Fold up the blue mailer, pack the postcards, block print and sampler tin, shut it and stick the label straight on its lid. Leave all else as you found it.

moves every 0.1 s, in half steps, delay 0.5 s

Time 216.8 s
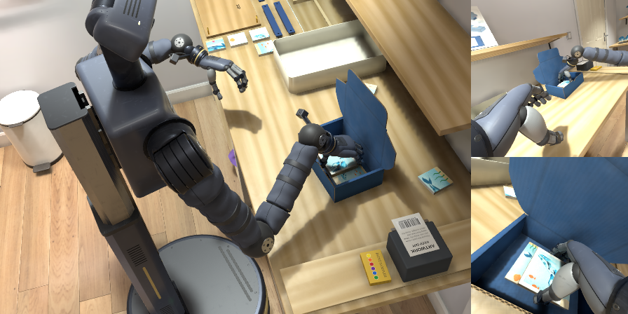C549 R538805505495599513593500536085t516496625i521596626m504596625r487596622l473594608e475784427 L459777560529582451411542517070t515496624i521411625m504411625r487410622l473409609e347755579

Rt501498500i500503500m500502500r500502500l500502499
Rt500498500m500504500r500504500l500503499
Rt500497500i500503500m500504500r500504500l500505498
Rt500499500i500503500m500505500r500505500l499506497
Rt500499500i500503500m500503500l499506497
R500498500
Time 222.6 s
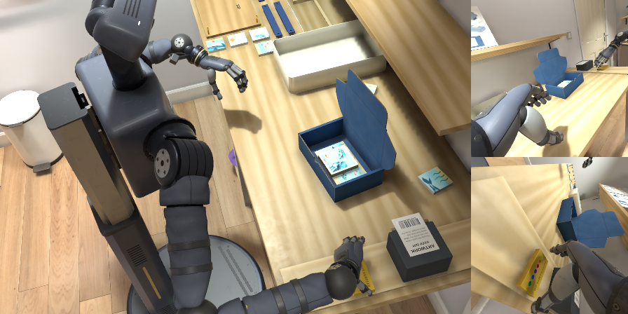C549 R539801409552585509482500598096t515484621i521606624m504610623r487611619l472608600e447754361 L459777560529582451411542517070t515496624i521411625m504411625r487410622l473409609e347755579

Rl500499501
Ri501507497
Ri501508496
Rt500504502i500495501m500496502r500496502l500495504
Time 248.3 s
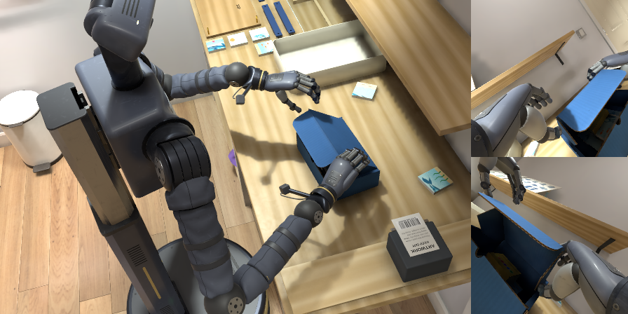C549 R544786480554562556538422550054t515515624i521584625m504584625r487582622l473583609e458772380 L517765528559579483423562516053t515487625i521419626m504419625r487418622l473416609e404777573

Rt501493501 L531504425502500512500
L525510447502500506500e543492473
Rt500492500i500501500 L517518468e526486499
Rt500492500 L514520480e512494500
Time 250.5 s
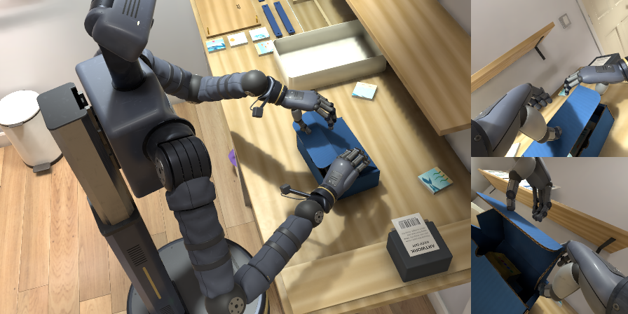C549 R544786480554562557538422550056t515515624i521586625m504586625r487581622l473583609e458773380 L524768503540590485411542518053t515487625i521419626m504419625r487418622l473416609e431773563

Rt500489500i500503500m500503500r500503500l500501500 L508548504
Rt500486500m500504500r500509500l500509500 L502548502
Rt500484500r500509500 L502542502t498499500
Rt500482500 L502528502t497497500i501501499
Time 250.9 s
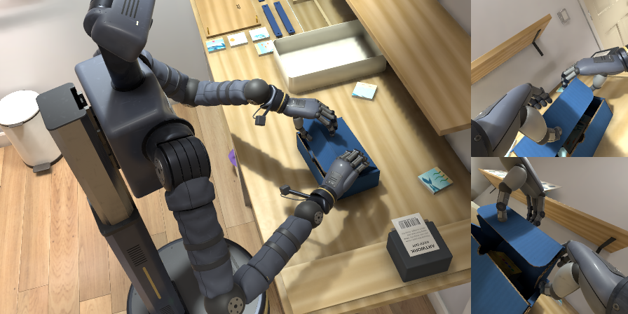C549 R544787480554562556538422550049t515519624i521583625m504583625r487578622l473580609e458773380 L525776504540590485411542517054t516488624i521419626m504419625r487418622l473416609e428775563

R504512502500498500500t500480500 L504516502500500502500i500501499r500503500l500503500
Rt500479500 Lt499490500i500504500m500502500r500505500l500505500
Rt501478499 Lm500503500
Rt501478499
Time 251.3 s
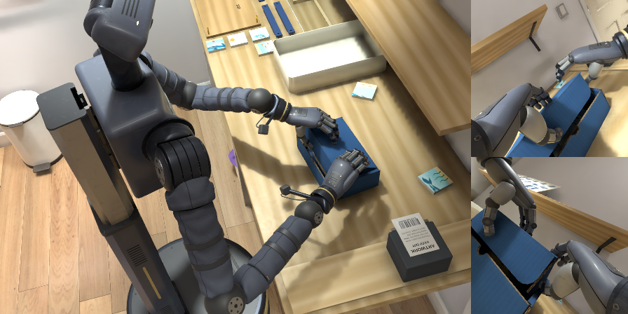C549 R544787480555562556537422550052t515518624i521585625m504585625r487583622l473586610e458773380 L526785504540590485411543517057t517491624i521418626m504419625r487418622l473416609e424777561

Rt501477498
Rt501476498 Lt499493500m500503500
Rt501491500i500496500m500495500r500495500l500495500 L504506502502500506500t500496500i500502500m500502500
Rt500495500 L502506502502500512500t500499500i500501500m500501500
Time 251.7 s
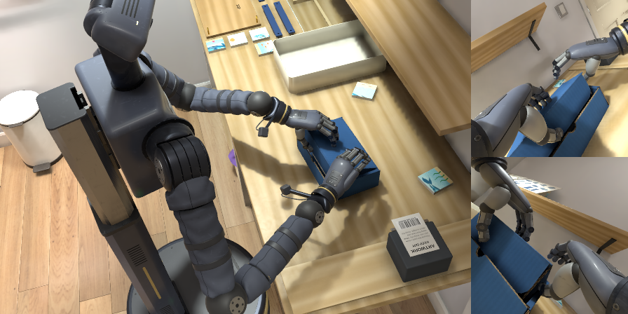C549 R544786480554561557536421550056t515515624i521586625m504586625r487587622l473588609e459773380 L526787504541590485411543517057t517490624i521418625m504418625r487422622l473420609e423778561

Rt500496500 L500504500504500520500t500501500i500499500m500499500r500499500l500499500
Rt500495500m500499500 L496502496507500530500
R504506500t500494500 L494502494507500536500l500499500
R506488496t500493500 L492506494507502538500t497498500m501501500r500496500l500496500
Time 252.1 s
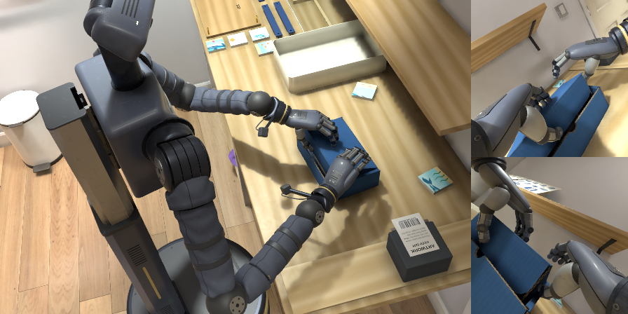C549 R544785481554561557536421550057t515513624i521586625m504586625r487587622l473588609e459773380 L526787504541590485411543517056t516489625i521417625m504418625r487423622l473421609e423778561

R508470492t500492500 L490510492507502536500t498493499i500506500m501504499r500499500l500499500
R506462486t500494500 L490512492509502534500t499492499r500495500l500495500
R506464480t500499500 L490512494507500530500t500501500i500501500m500503500l500497500
R508470478498500500500t500501500 L494514496504500524500m500502501l500497500
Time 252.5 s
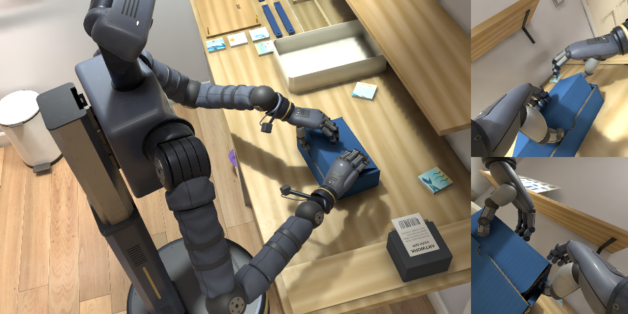C549 R544787480554562557537422550048t515518624i521582625m504581625r487582622l473583609e459773380 L525786504527596488406529518062t517491625i521414625m503414625r487422622l473420609e428776561

R510480482492500500500t500502500 L498516498504500518500
R510492488488498500500 L498516498502500514500
R510498492482494502500 L496514498502500510500
R510502492472492503500 Lm500502500
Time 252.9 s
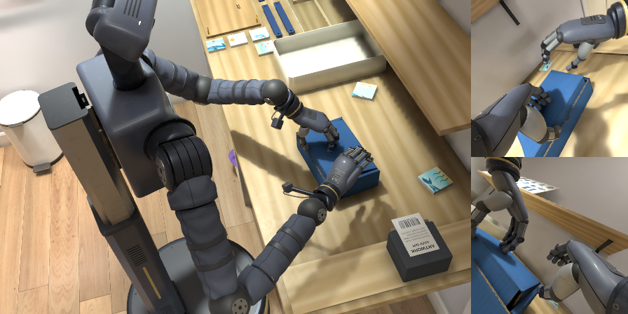C549 R545781478554562557537422550057t515510624i521582625m504581625r487582622l473583609e461770377 L522788503502600493402504519053t515484624i521417625m504416625r487418622l473415609e438771559

R512504490466492503500
R514504490466492505500 Lm500502500
R516504490464490505500
R516504488464490505500
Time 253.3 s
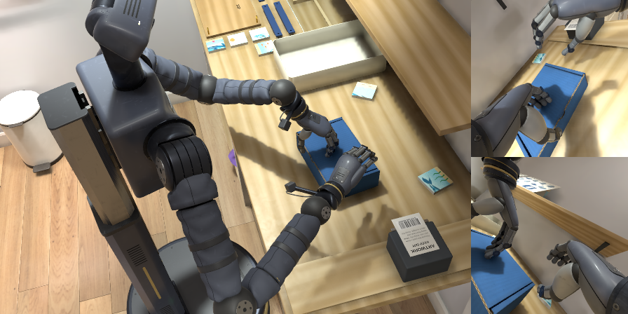C549 R547777474553566553537426556055t515511624i521582625m504581625r487582622l473583609e465764372 L521791503490599495402491519058t515489624i521417625m504416625r487416622l473414609e442769556

R516504488464492505500 Lm500502501
R514504488464492505500
R514506488466492505500
R514506490466492505500
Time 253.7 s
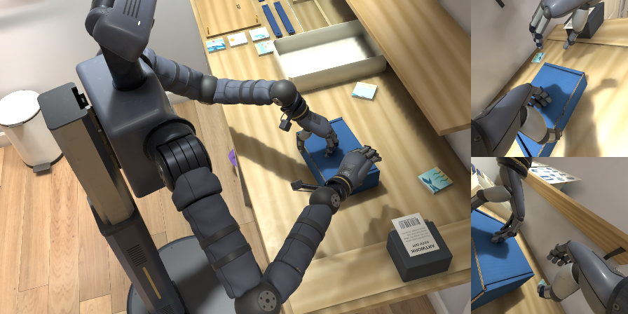C549 R550779471548579538534443574055t515512624i521582625m504581625r487582622l473583609e478749366 L521791502489599496402490519058t515489624i521417625m504416625r487416622l473414609e443768556

R514506490464490503500
R514506490464490503500
R514506492466492505500 Lm501502500
R514506492466492505500
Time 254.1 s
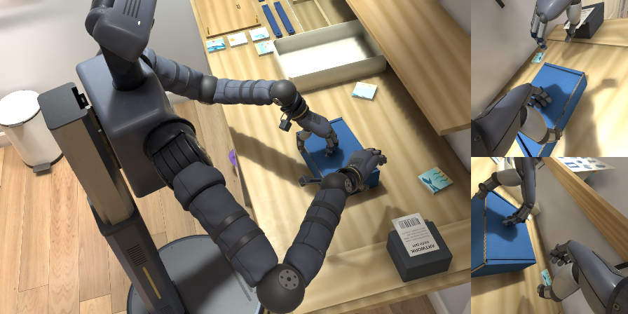C549 R553780468544588518531467589055t515512624i521582625m504581625r487582622l473583609e491733366 L521791502489599496402490519058t515489624i521417625m504416625r487416622l473414609e443768556

R514506490464490505500
R514508490464490505500
R514508490464492505500 Lm500501501
R514508490464492503500
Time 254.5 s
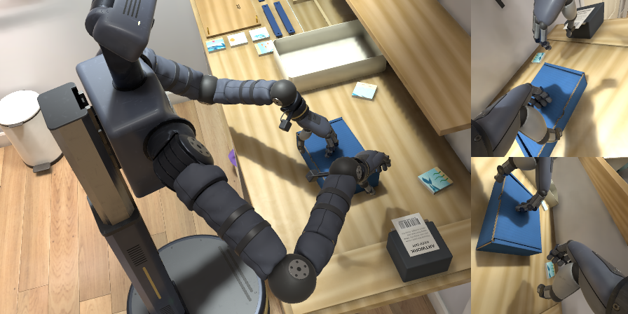C549 R556782464541591497525492597055t515512624i521582625m504581625r487582622l473583609e497731370 L521791502489599496402490519058t515489624i521417625m504417625r487416622l473414609e443768556

R514508490466492503500
R512508490466492505500
R514508490464492505500
R514510490464492503500
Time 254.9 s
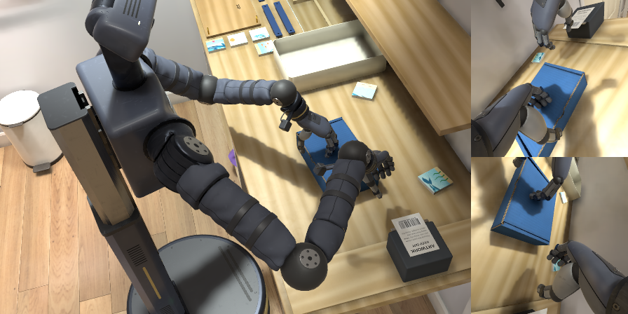C549 R559783461538589475518519596055t515512624i521582625m504581625r487582622l473583609e503734377 L521791503489599496402490519057t515489624i521417625m504417625r487416622l473414609e443768556

R512510490464490503500
R514510490464490505500 Lm500500501
R514510490464492505500
R512510488464492503500
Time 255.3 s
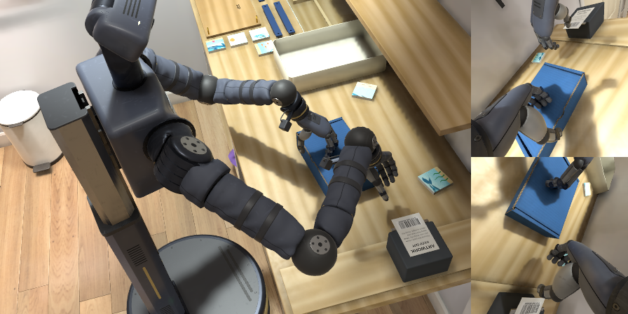C549 R562785458538581455511545589055t515512624i521582625m504581625r487582622l473583609e509735386 L521791502489599496402490519057t515489624i521417625m504417625r487416622l473414609e443768556

R512510488466492503500
R512512488466492505500
R514512488466490505500
R514510488466490505500
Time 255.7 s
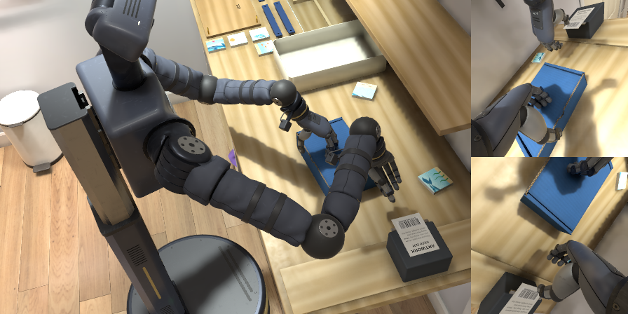C549 R565786455540567437503567574055t515512624i521582625m504581625r487582622l473583609e514736395 L521791502489599496402490519057t515489624i521417625m504417625r487416622l473414609e443768556

R510508490468492503500
R508508492476494502500
R506504496486496500500 Lm499499500
hold
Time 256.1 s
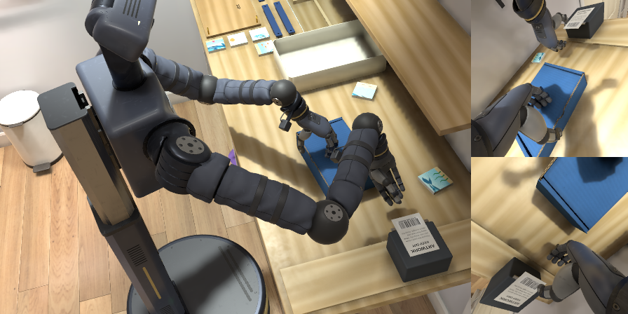C549 R568788451542550424497584554055t515512624i521582625m504581625r487582622l473583609e518737404 L521791502489599496402490519057t515489624i521417625m504417625r487416622l473414609e443768556

hold
L500504502
hold
hold
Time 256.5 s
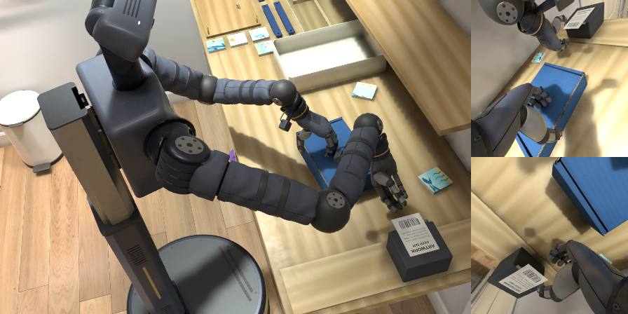C549 R570789449546534418493594535055t515512624i521582625m504581625r487582622l473583609e519737412 L521791502489599496402490519057t515489624i521417625m504417625r487416622l473414609e443768556

Lm500499501
R500502500
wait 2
Lm501499501
hold
R502502498t500504500i500497500m500497500r500497500l500497500
R504504490t500505500i500495500m500495500r500495500l500495500
R506508482t500505500i500495500r500495500 Lm500499501
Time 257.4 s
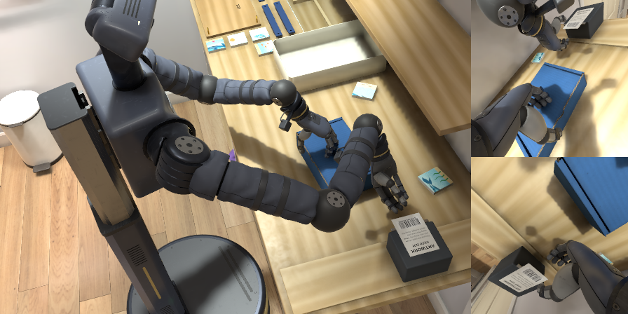C549 R570789449546533418493594534055t515512624i521582625m504581625r487582622l473583609e520737412 L521791502489599496402490519058t515489624i521417625m504417625r487416622l473414609e443768556

R507510472t500504500i500495500m500495500r500495500l499495500
R509512464t500504500i500495500m500495500r500495500l499495500
R507510466i500495500r500495500l500495500 Lm499499501
R505506474t500504500i500495500m500495500r500495500l500495500
R504502486i500495500m500496500r500495500l500495500
Rt500504500i500495500m500496500r500495500l500495500
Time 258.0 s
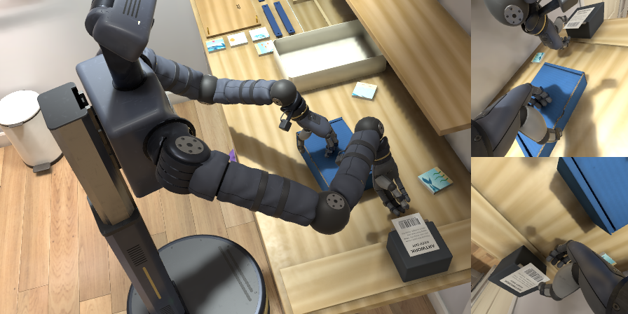C549 R571791446546533418493594534045t515516624i521577625m504577625r487577622l473579609e519737411 L521791503489599496402490519058t515489624i521417625m505417625r487416622l473414609e443768556

Rt500503500i500495500m500496500r500495500l500495500
Rt500504500i500495500m500496500r500495500l500495500
Rt500504500i500495500m500496500r500495500l500495500
Rt500504500i500495500m500495500r500494500l500495500
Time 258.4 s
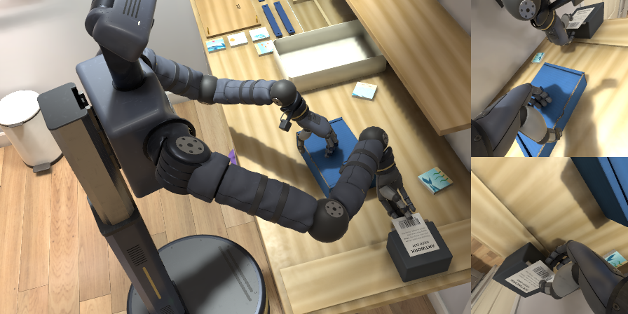C549 R573792439546533418493594534035t515521624i521570625m504570625r487571622l472572609e518737406 L521791502489599496402490519058t515489624i521417625m504417625r487416622l473414609e443768556

Rt500504500i500495500m500496500r500494500l500495500
Rt500504500i500495500m500495500r500494500l500495500
Rt500504500i500495500m500495500r500494500l500495500
R500498500t500504500i500494500m500495500r500494500l500495500 Lm500498501
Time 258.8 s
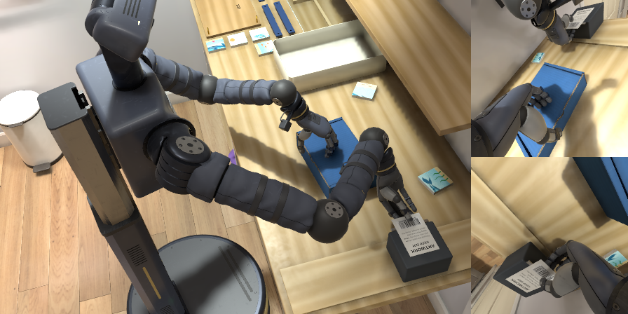C549 R573792439546533418493594534025t515525624i521564625m504565625r487564622l472566609e518737405 L521791502489599496402490519058t515489624i521417625m504417625r487416622l473414609e443768556

R502488498t500504500i500494500m500495500r500495500l500495500
R502476494t500505500i500495500m500495500l500496500
R502462492t499505500m500495500
R504452488t499505500e504472484
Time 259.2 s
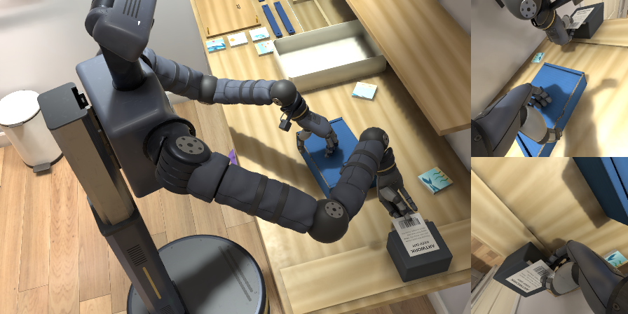C549 R573792439546533418493594534014t515529624i521558626m504560625r487557622l472559609e518737405 L521791502489599496402490519058t515489624i521417625m504417625r487416622l473414609e443768556

R506442482t500501500i500496499m500500499r500498500l500498500
R506438476t501506498i500493498m500499499r500496500l500496500
R506448478t501512496i500491497m500498499
R506464484t502516493i499491496m500496498
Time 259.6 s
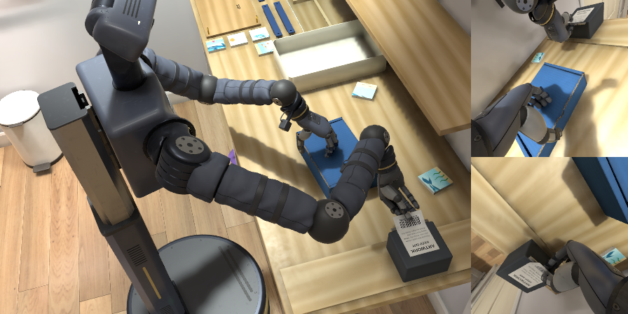C549 R573789438547533418493594534003t516535624i521552626m504553625r487551622l472553609e518736404 L521791502489599496402490519058t515489624i521417625m504417625r487416622l473414609e443768556

R502482492t502515494
Rt502516494i499490496m501495498
R502500500t502515495
hold
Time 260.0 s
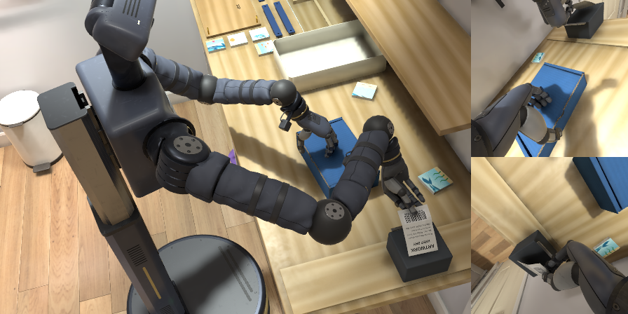C549 R574776434547533418493594534000t515537624i521549625m504552625r487548622l472550609e518730400 L521791502489599496402490519058t515489624i521417625m504417625r487416622l473414609e443768556

R500500502500498500500 Lt500497500i500504500m500502501r500503500l500504500
R494500508500492500500 L502492502498502500500t500488500i500512500m500512500r500512500l500512500
R486502516500486500500 L502480502498502496500t500491499i500505500m500503499r500506500l500506500
R477502530500478500500 L504476504498504494500t501476495i500512498m500507498r500505500l500505500e504490514
